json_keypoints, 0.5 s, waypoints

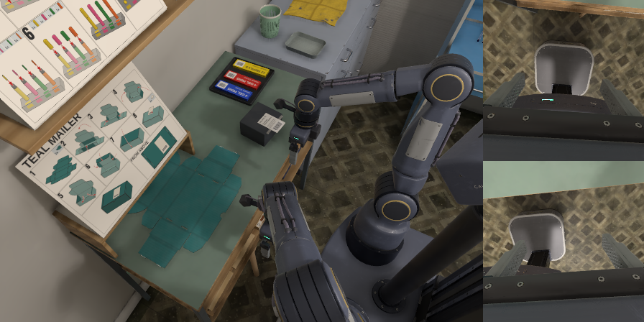R 362 -260 1017, 0 0 -100, 0 -100 0, 110. L 308 24 977, 0 0 -100, 0 -100 0, 110. Base. Camera 167 392 1928, 30 -47 -83, -87 -49 -4
{"right": {"points": [362.1, -260.6, 1136.6, 361.8, -195.5, 1016.7, 361.9, -325.5, 1016.5]}, "left": {"points": [308.0, 23.6, 1097.4, 307.8, -41.3, 977.3, 307.8, 88.7, 977.4]}, "base": [0.0, 0.0, 0.000]}

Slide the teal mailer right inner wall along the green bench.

{"right": {"points": [362.4, -260.6, 1136.5, 362.1, -195.5, 1016.5, 362.1, -325.5, 1016.5]}, "left": {"points": [299.3, 29.1, 1008.7, 291.0, -1.5, 875.9, 306.4, 123.0, 910.0]}}
